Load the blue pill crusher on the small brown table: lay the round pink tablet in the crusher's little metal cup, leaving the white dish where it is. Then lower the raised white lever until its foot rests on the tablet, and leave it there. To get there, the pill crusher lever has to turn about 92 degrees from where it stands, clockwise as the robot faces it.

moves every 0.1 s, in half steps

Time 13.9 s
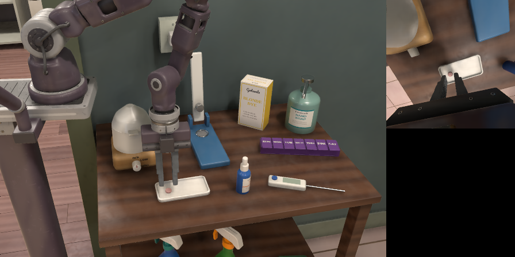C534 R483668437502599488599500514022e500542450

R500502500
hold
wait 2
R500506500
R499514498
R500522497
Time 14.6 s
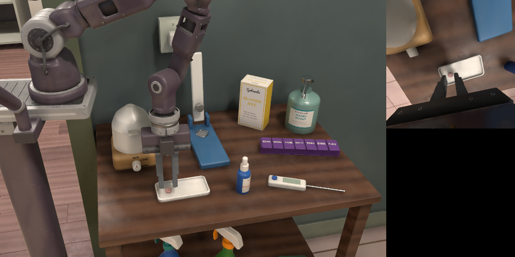C534 R483670437501599488599500513022e501544449

R500524497
R500520497
R500512497
R502508499
hold
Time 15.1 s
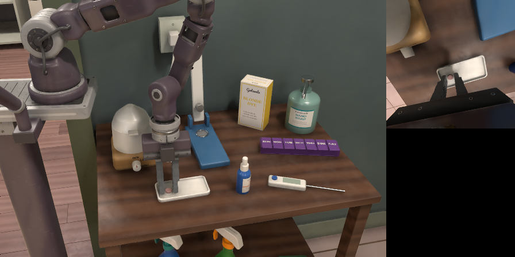C534 R484673436502599488599500514022e503549448

R500502500
hold
hold
hold
R500500500500500500489
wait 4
R500500500500500500495
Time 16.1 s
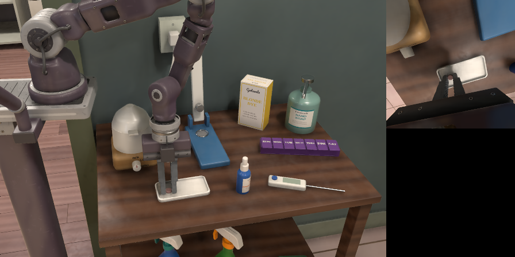C534 R484674436502599488599500514015e503549447

R503494500
R507486500
R517470502
R527450509503502500500
R539442528504506499500
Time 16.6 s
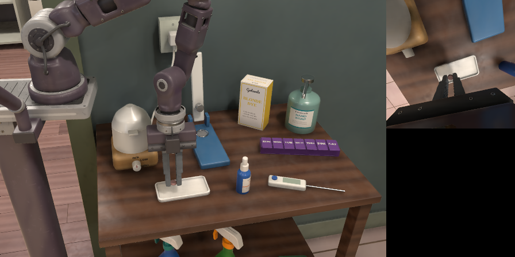C534 R488666437501599489599500512015e500542451

R547448549509510498500
R553464570512514499500
R555482586512516499500
R554496597513516498500
R548500604514518499500
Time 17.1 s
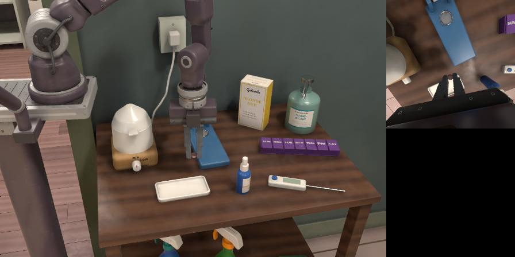C534 R501660457502600498600498500015e493533469

R542500606517518500500
R538500607517518500500
R530504605514518499500
R518510604513514500500
R506516594510512500500
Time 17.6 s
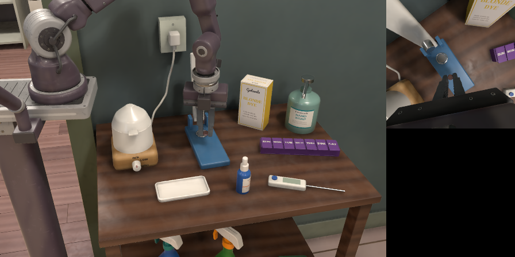C534 R508661483502600509599500485015e489536485

R494522575507508500500
R490520550504504499500
R491516532
R495510516
R497506510
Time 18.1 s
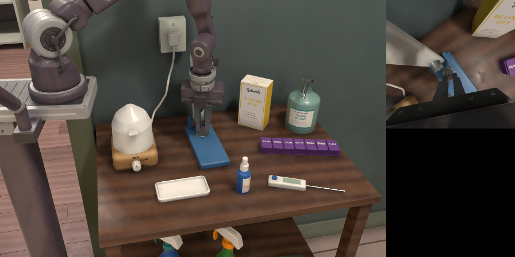C534 R506665493502599512598500482015e488540491

R498504504
hold
hold
hold
R498508504
R498516507
